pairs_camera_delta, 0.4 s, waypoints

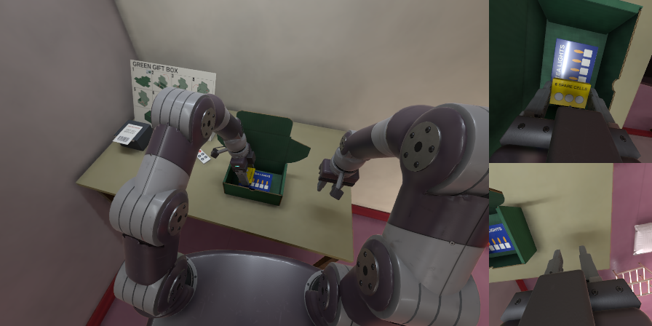R 268 80 657, 2 54 84, 97 19 -15, 34. L 12 42 778, 23 64 73, -25 77 -59, 69. Base. Head 6 53. Camera 715, 0 -60 -80

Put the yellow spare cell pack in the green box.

R: position x=+0 y=+0 z=+0 | L: position x=-1 y=+10 z=+12 rotation rx=+0.2 ry=-0.2 rz=-0.2 grip=-4 | base forward=+0 left=+0 turn_left=+0.0
